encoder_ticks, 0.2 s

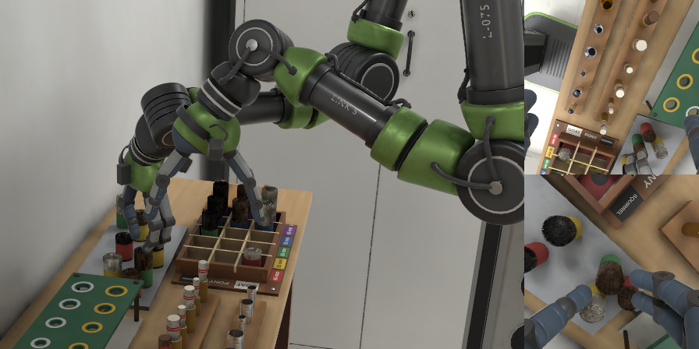R joints -38 11 81 -39 -84 -100, 488 12 98, 0 0 -100, -76 65 0, 34, tips 0 -26 145, 12 24 146, -12 25 147. L joints -20 -22 134 -22 -79 -147, 360 162 223, 0 0 -100, 96 26 0, 126, tips 0 75 145, 12 -74 147, -12 -74 147. Torso joints 820. Base. Camera 160 1187 675, 11 -93 -36, -99 -14 5
1613,2172,2964,1601,1090,916,34,0,-26,145,12,24,146,-12,25,147,1817,1797,3578,1794,1147,377,126,0,75,145,12,-74,147,-12,-74,147,820,0,0,2048

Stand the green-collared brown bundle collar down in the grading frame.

1614,2173,2950,1600,1101,923,34,0,-26,145,12,25,146,-12,25,147,1817,1798,3578,1794,1147,377,126,0,75,145,12,-74,147,-12,-74,147,820,0,0,2048
